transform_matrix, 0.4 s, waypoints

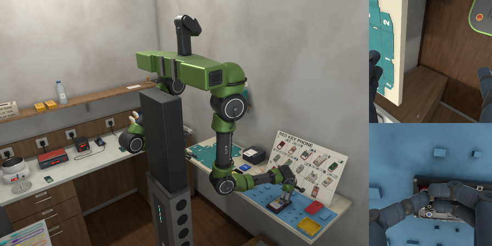R 461 -304 929, 5 1 -100, -98 -20 -5, 0, tips 0 -9 130, 12 6 130, -12 9 131. L 160 232 1010, 45 6 -89, -88 -13 -45, 126, tips 0 75 145, 12 -74 147, -12 -74 147. Base. Camera -588 -930 1931, 49 77 -41, 83 -56 -6
right matrix: 0.203 -0.978 0.049 0.461 -0.979 -0.203 0.011 -0.304 0.000 -0.050 -0.999 0.929; gripper: 0.000; thumb: 0.000 -0.009 0.130; index: 0.012 0.006 0.130; middle: -0.012 0.009 0.131
left matrix: 0.141 -0.883 0.448 0.160 -0.990 -0.126 0.064 0.232 -0.001 -0.453 -0.892 1.010; gripper: 0.126; thumb: 0.000 0.075 0.145; index: 0.012 -0.074 0.147; middle: -0.012 -0.074 0.147
base: 0.000 0.000 0.000

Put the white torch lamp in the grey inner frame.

right matrix: 0.212 -0.976 0.050 0.461 -0.977 -0.211 0.010 -0.304 0.001 -0.051 -0.999 0.927; gripper: 0.005; thumb: 0.000 -0.012 0.130; index: 0.012 0.009 0.130; middle: -0.012 0.013 0.131
left matrix: 0.141 -0.883 0.447 0.160 -0.990 -0.125 0.065 0.232 -0.002 -0.452 -0.892 1.010
base: -0.001 0.000 0.000
